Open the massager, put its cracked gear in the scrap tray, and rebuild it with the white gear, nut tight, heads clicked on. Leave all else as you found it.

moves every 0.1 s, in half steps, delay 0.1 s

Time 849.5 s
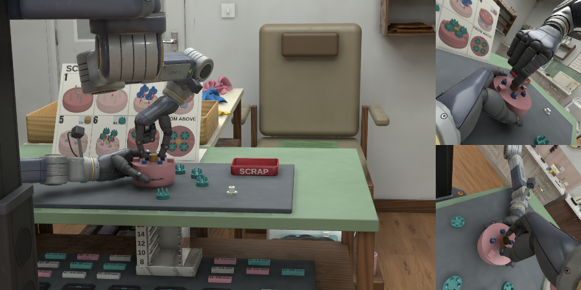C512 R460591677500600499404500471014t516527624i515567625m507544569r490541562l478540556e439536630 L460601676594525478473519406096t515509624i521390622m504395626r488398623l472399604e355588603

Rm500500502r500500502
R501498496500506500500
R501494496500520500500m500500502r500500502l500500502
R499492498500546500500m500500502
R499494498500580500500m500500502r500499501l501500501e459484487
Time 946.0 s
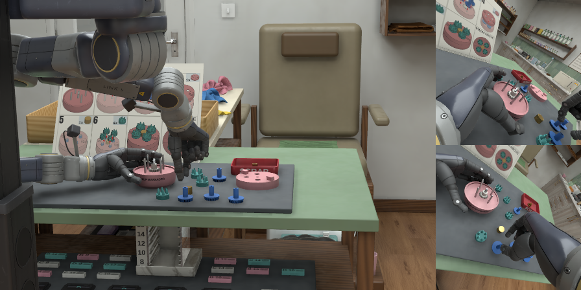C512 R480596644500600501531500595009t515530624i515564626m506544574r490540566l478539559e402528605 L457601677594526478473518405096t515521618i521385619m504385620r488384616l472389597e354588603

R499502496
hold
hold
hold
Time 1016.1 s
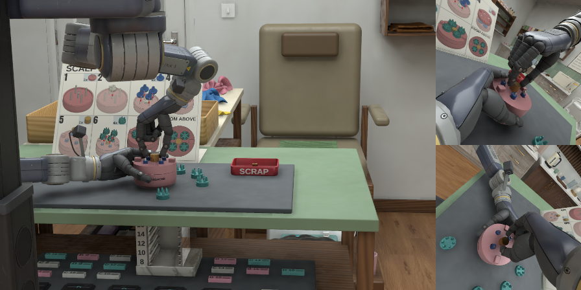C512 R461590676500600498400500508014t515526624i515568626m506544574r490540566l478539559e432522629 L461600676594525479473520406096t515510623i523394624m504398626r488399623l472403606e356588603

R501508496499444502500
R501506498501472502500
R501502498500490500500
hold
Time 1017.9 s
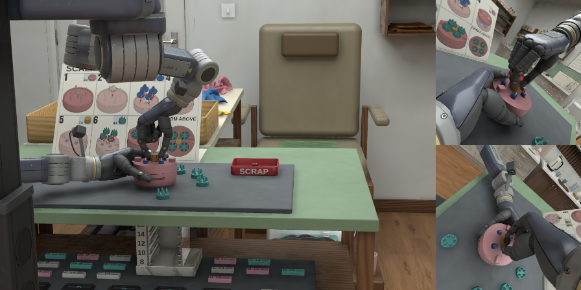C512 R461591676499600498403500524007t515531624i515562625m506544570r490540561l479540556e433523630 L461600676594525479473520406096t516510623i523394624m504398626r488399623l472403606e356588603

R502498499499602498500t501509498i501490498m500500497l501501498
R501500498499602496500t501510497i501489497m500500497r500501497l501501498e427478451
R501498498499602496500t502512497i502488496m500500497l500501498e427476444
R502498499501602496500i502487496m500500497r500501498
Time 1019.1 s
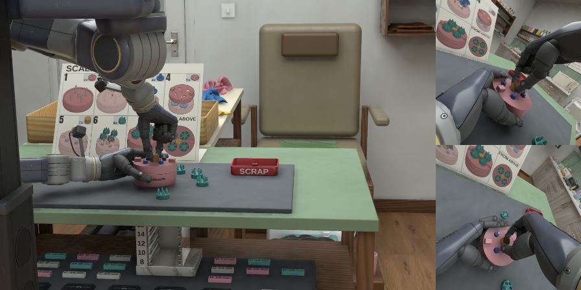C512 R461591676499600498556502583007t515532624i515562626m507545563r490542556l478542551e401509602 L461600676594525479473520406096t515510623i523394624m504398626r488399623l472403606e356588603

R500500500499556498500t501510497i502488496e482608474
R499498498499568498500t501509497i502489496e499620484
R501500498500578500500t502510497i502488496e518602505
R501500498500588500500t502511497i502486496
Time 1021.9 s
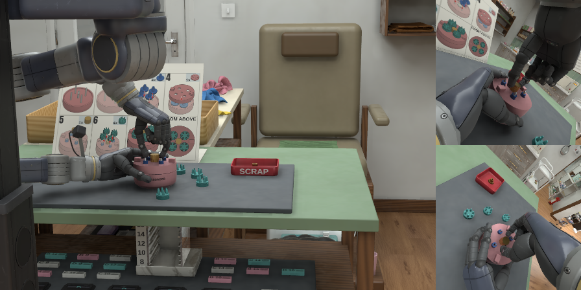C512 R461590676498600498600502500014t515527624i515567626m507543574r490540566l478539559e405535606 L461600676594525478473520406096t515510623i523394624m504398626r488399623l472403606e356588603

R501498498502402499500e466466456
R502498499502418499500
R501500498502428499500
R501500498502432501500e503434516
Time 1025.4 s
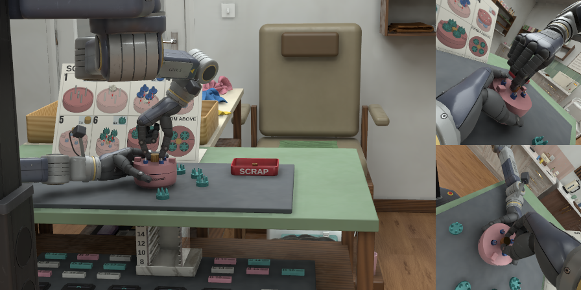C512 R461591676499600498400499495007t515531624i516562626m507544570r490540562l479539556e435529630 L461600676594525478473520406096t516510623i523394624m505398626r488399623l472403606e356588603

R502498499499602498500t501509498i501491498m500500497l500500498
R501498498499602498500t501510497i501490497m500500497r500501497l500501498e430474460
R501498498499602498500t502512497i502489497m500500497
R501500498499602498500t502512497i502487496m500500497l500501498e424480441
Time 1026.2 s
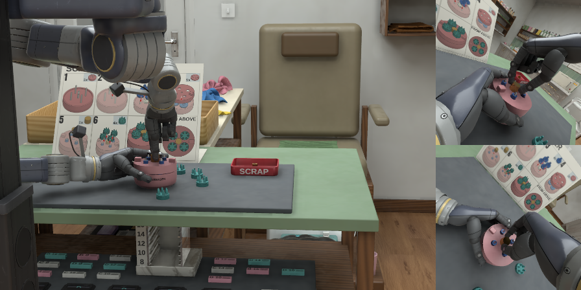C512 R461591676498600498495502600007t514531624i516561626m507545563r490541557l478541551e406518610 L461600676594525478473520406096t515510623i523394624m505398626r488399623l472403606e356588603

R501500498499566496500
R499498498499562496500
R499498498499558498500
R498498501498554499500
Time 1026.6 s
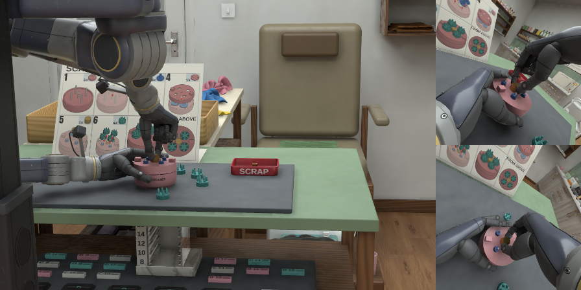C512 R461591676498600499547502588007t515532624i515562626m507545563r490543556l478542551e400512602 L461600676594525478473520406096t515510623i523394624m505398626r488399623l472403606e356588603

R500498500498554499500e485568479
R500498500498564499500t503512497e492606481
R500498500498574499500t503511497i502486496e508618491
R499500498499584498500
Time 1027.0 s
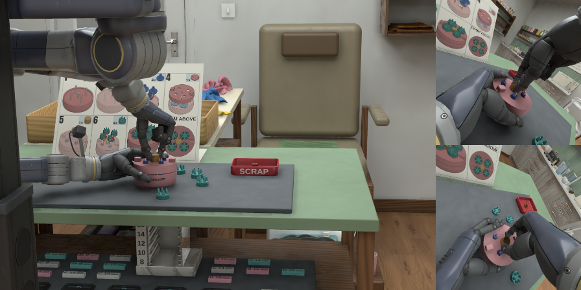C512 R461591676498600499580502560007t514532624i515562626m507545563r490543556l478542551e397526597 L461600676594525478473520406096t515510623i523394624m505398626r488399623l472403606e356588603

R501500498499594498500t503512496
R501500498498600501500
R499500498498602501500i503485495e557484581
R501498498498590501500t501508498i501490497
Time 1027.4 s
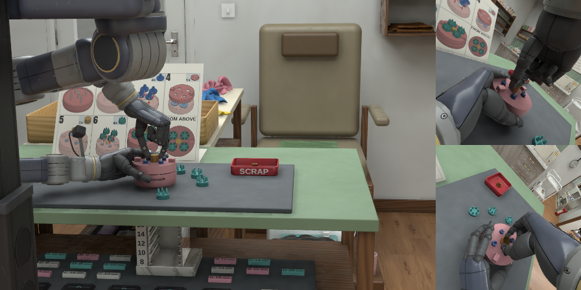C512 R461591676499600499600501495007t515532624i515562626m507545563r490543556l478542551e404537604 L461600676594525478473520406096t515510623i523394624m505398626r488399623l472403606e356588603

R501498498500552500500t500502500i500498500
Rt500499500i499501500
Rt500498500i500503500
Rt500497500i499503500
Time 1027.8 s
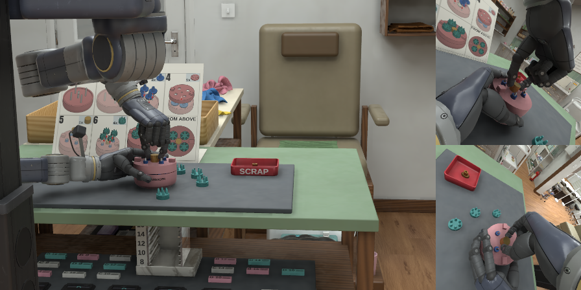C512 R461591676500600499589500454009t515530624i515563626m507545563r490543556l478542551e412534614 L461600676594525478473520406096t516510623i523394624m505398626r488399623l472403606e356588603

Rt500496500i500505500m500500501r500499501l500500501
Rt500497500m500499505r500498504l500499504
Ri500502499m500499504r500499503l500499503
Ri500500499m499499507r500499506l501498505
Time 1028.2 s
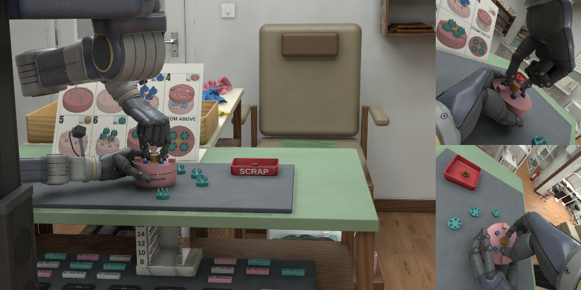C512 R461591676499600499589500454015t515527624i515568626m507545564r490542557l478541552e412534614 L461600676594525478473520406096t515510623i523394624m505398626r488399623l472403606e356588603

Rl500500503
Ri500499500m499501504r500499503l500500503
Rm500500502r500500502l500500502
Rm500500502r500500502
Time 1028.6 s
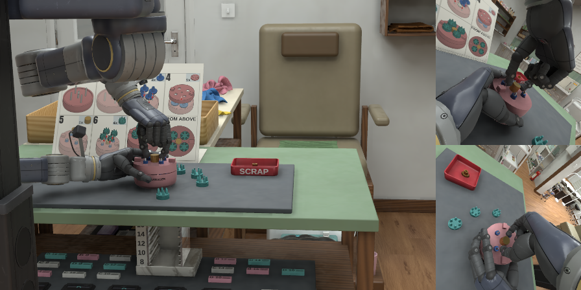C512 R461591676499600499589500455015t515526624i515568625m506544571r490541563l478540557e412534614 L461600676594525478473520406096t515510623i523394624m505398626r488399623l472403606e356588603

Rm500500502r500500502
Rm500500502r500500502l501500501
R502498499500498500500m500500502
R502494499500486500500
R501492498500464500500l500499501e476502476
R499494498501430502500e455508447
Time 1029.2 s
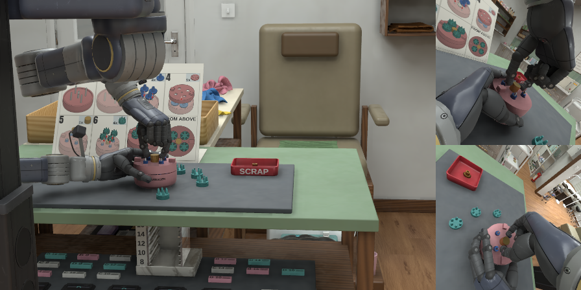C512 R461591676499600499591500459014t515526624i515568625m506543574r490541566l479540559e411534613 L461600676594525478473520406096t515510623i523394624m505398626r488399623l472403606e356588603

R499498498501404502500e446508431
R501498498500396500500
R502498499502400499500e464482450
R502498499502414499500e475456472
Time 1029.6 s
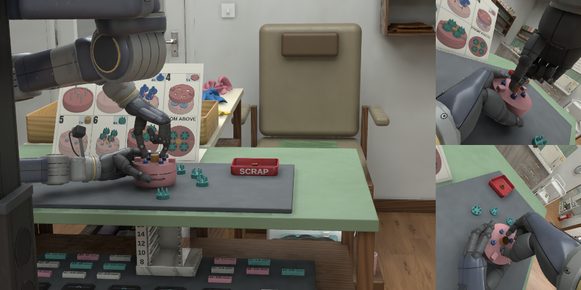C512 R461590676499600497598502521014t515526624i515568625m506543574r490541566l478539560e401535600 L461600676594525478473520406096t515510623i523394624m505398626r488399623l472403606e356588603

R501498498502428501500
R501500498502434501500e495442504
R502500499502436499500e506432521
R503500497500438500500
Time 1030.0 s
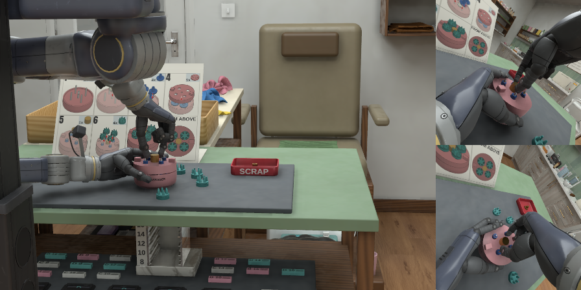C512 R461590676499600498569502572014t515527624i515568625m506543574r490541566l478539560e397524597 L461600676594525478473520406096t515510623i523394624m505398626r488399623l472403606e356588603

R503500497500438500500
R503500497500434500500
R502498499501424502500
R502498499501414502500e544522556
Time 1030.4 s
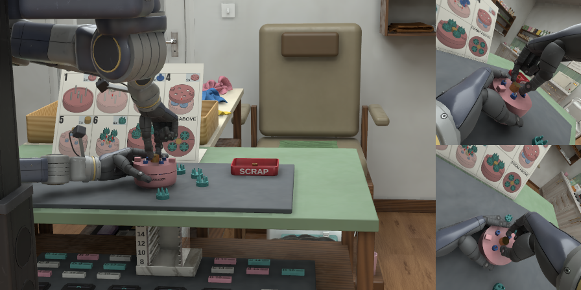C512 R461590676499600497528503596014t515526624i515568625m506543574r490541566l478539560e400517603 L461600676594525478473520406096t515510623i523394624m505398626r488399623l472403606e356588603

R500500500502404501500
R500500500501396502500e569518571
R502500499501392502500
R501500498499392504500e584518565
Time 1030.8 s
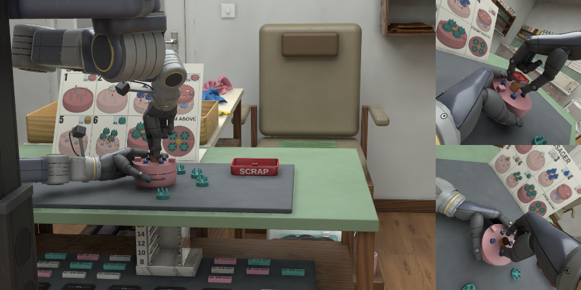C512 R461590676501600498460502591014t515526624i515568625m506543574r490541566l478539560e412522616 L461600676594525478473520406096t515510623i523394624m505398626r488399623l472403606e356587603

R501502496499392504500
R501498498499392502500e578522544
R501500496499392502500
R501502496499396502500e567516528
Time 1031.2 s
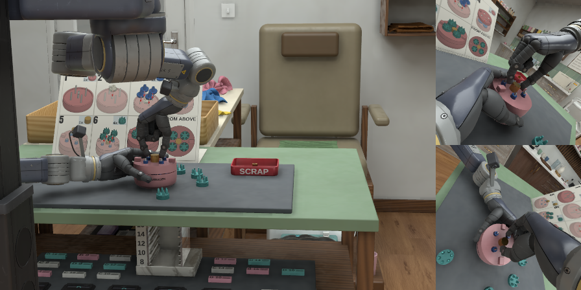C512 R461590676500600499406500533014t515526624i515568625m506543574r490541566l478539560e428527627 L461600676594525478473520406096t515510623i523394624m505398626r488399623l472403606e356588603

R503506495499422502500e547500517
R501508498501452502500
R499506498500478500500
hold
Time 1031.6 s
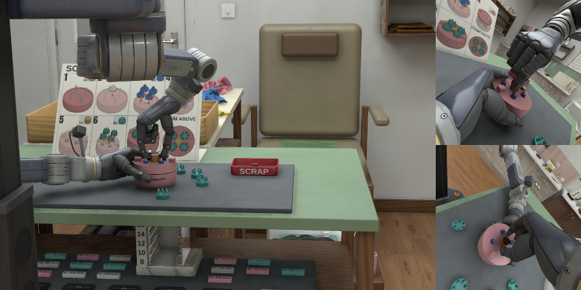C512 R461591676499600499403499474014t515526624i515568625m506543574r490541566l478539560e438529631 L461600676594525478473520406096t515510623i523394624m505398626r488399623l472403606e356588603

R501498498500500500500
Rt500503500i500496500
R500500500t500505500i500495500
Ri500495500
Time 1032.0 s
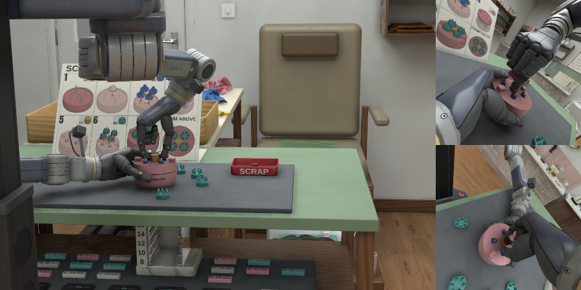C512 R461591676499600498404499472014t515527624i515567625m506543574r490541566l478539560e439529632 L461600676594525478473520406096t515510623i523394624m505398626r488399623l472403606e356588603

Rt500504500i501494500
Rt500501500i500498500
Rt500505498i501493498m500500499r500500499l501500499
Rt501510497i502489496m500500497r500500497l501500497
Rt501513496i502487495
R501498498500504500500m500500497r500500497
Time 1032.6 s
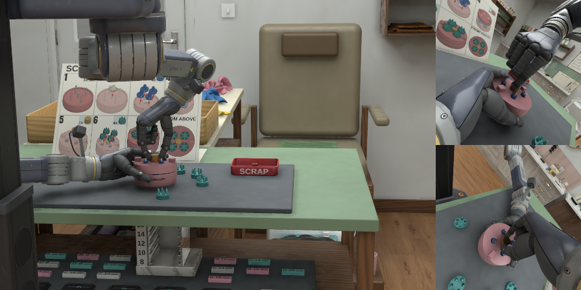C512 R461591676499600498404499472007t515530624i516562625m506544573r490541565l479539559e439529632 L461600676594525478473520406096t515510623i523394624m505398626r488399623l472403606e356588603

R501498498500540500500t501513496i501488496m500500497r500500497l501500497e484486496
R500498500499580498500m500500497 Lt497488502i497506502m499512501r502503500
R500498500499598498500m500500497r500500497e446476479
R500498500499602498500m500500497r500500497l500500498
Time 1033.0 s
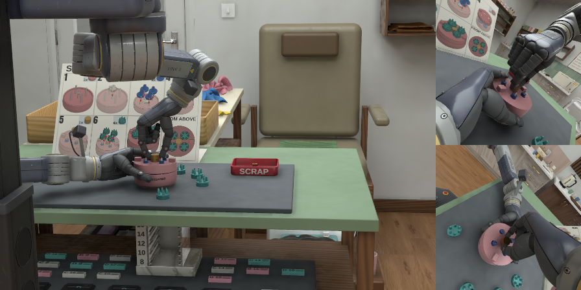C512 R461591676500600498400500502007t515531624i515562625m506544569r490540561l479539555e434527630 L461600676594525478473520406096t516510623i523394624m505398626r488400623l472403606e356588603

R502498499499602498500e433472466
R502498499501602498500t502512497m500500497r500501497l500501498
R501498498501602498500e427476451
R501498498499602498500m500500497
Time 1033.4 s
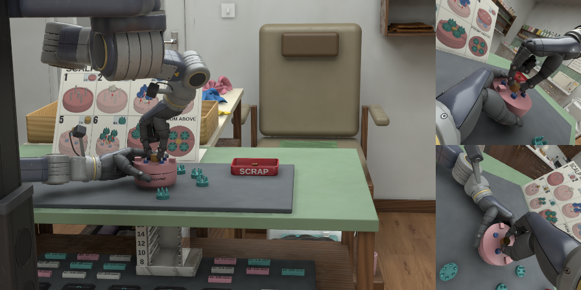C512 R461591676499600498430501572007t515531624i515562625m507544566r490540558l479539553e420521623 L461600676594525478473519406096t516510623i523394624m504398626r488399623l472403606e356587603

R499498498499602498500e428480432 Li496506502r501505501
R502498499499600496500m500501498r499501499l500501499e436474431
R501498498499586496500
R501498498499570498500e477460465
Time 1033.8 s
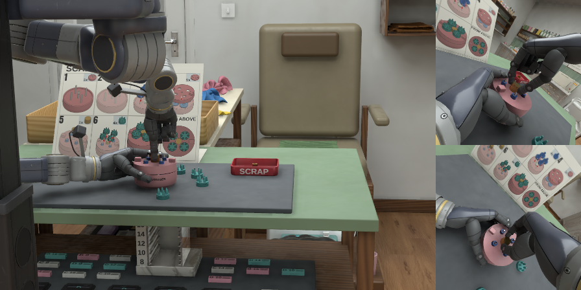C512 R461592676499600498500502600007t515531624i515562625m507544563r490541557l479540552e405516609 L461600676594525478473520406096t515510623i523394624m504398626r488399623l472403606e356588603

R501498498499562498500
R502498499499558496500
R500498500499554496500
R500498500499554498500e481548477
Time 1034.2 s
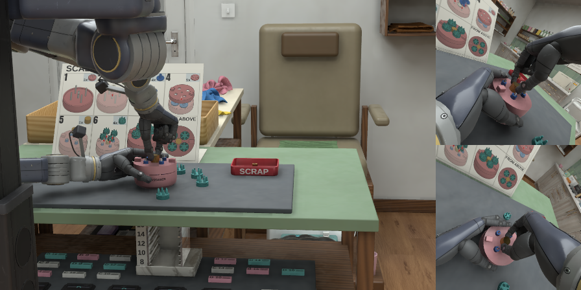C512 R461592676499600498548502588007t515532624i515562625m507545563r490542556l478541551e401510602 L461600676594525478473520406096t515510623i523394624m504398626r488399623l472403606e356588603

R502498499500554500500t501510497i502488496r500501499l500501500e483584478
R502498499500562500500t501508498i501490497e491614478
R501498498499574498500t501504499i501494499m500500501r500501500e510618493
R501500498498584499500t501505498i501493498r500500501l500500501
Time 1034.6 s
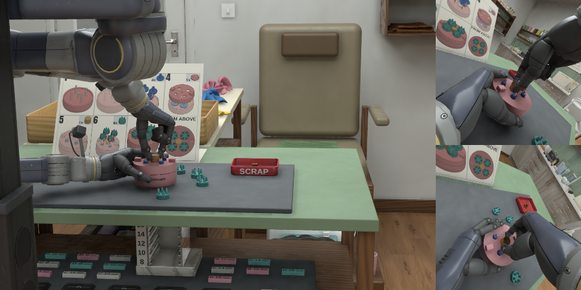C512 R461591676499600499580502560007t515532624i515562625m507545563r490543556l478542551e397527597 L461600676594525478473520406096t515510623i523394624m504398626r488399623l472403606e356588603

R501500498498594501500t501507498i501491497
R499500498500602500500t502508498i501490497
R499500498499604498500t503509498i502489497l501500500e557486579
R501498498499590498500t502506498i501493498e559472578
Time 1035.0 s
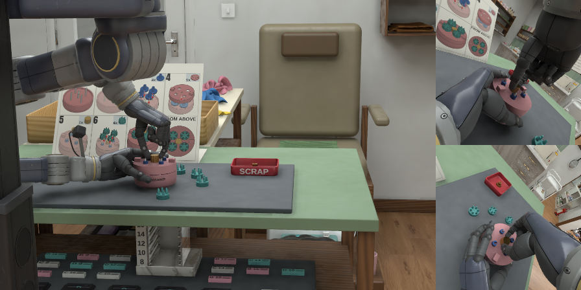C512 R461591676499600498600500494007t514532624i515562625m507545563r490543557l478542552e404537605 L461600676594525478473520406096t514510623i523394624m504398626r488399623l472403606e356588603

R501498498500552500500t500501500i500498500l500500499 Lt499488502r501504501
Rt499499500i499501500l499500500
Rt500498500i500503500
Rt500497500i500503500
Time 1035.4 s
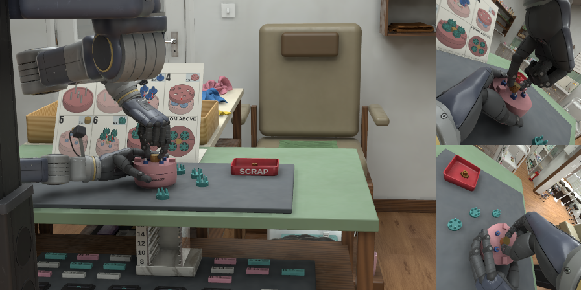C512 R461591676500600498589499454009t514530624i515563626m507545563r490543557l478542551e412534614 L461600676594525478473520406096t515510623i523394624m504398626r488399623l472403606e356588603

hold
Ri500502500m500500502r500499502l501500501
Rm500501504r500500503l502497503
Rt501499500m500499506r500499504l501499503
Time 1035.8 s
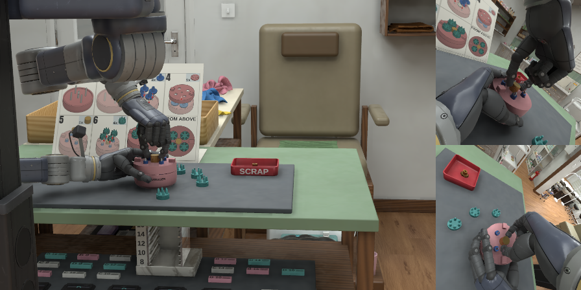C512 R461591676500600498589499454013t514528624i515566626m507545564r490542557l477542552e412533614 L461600676594525478473520406096t515510623i523394624m504398626r488399623l472403606e356588603

Rm500499503l501498505
Rm500498505r500497504
Rt500499500m500499505r500498504l501499504
Rl500500502
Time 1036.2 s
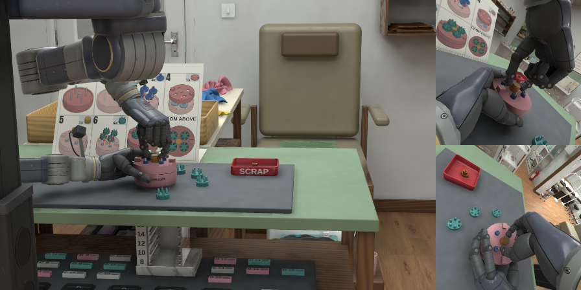C512 R461591676500600498589500454013t515527624i515567626m507544569r490541562l479539557e412533614 L461600676594525478473520406096t515510623i523394624m504398626r488399623l472403606e356588603

R501498498500496500500r500500502l500500502
R501494498500484500500m499501501
R502490499501464502500r500501501e476500474 Lt500489502
R502494499501432502500r500501501e455500449
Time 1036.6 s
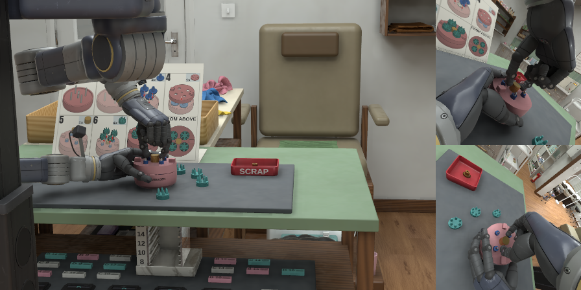C512 R461591676500600498591500459014t515526624i515567626m507543573r490539565l478539559e410534613 L461600676594525478473520406096t515510623i523394624m504398626r488399623l472403606e356588603

R499498498502404501500m500500501
R499500496502394501500e450500431
R501496498502398499500e463466453
R502498499502414499500
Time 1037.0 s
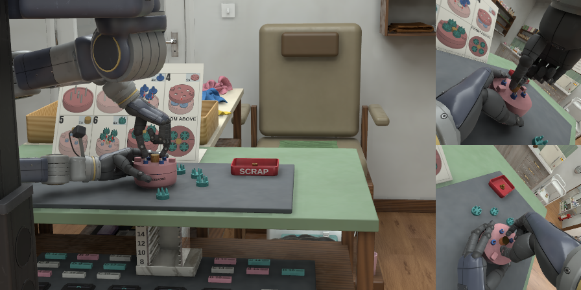C512 R461590676498600498598502522014t515526624i516567626m506543574r490540566l478539560e400534600 L461600676594525478473520406096t516510623i523394624m504398626r488399623l472403606e356588603

R502498499502428499500e490442495
R502500499502434499500
R501500498502438499500e510434520
R503500497500442500500 Lt498489502m500512501
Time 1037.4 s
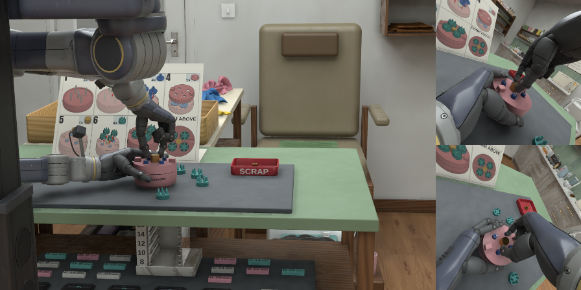C512 R461590676499600498569502572014t515527624i516567626m506543574r490540566l478539560e397521597 L461600676594525478473520406096t516510623i523394624m504398626r488399623l472403606e356588603

R503500497500442500500e522464531
R501500498500438500500
R501498498501428502500
R502498499502420501500e536520550
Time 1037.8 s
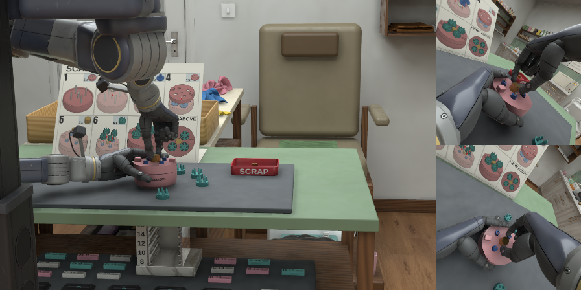C512 R461590676499600498531502595014t515527624i516567626m506543574r490540566l478539560e401513603 L461600676594525478473520406096t516510623i523394624m505398626r488399623l472403606e356588603

R502498499502410501500
R500500500501400502500e564524569
R502502499501394502500
R501500498501392502500e582522565
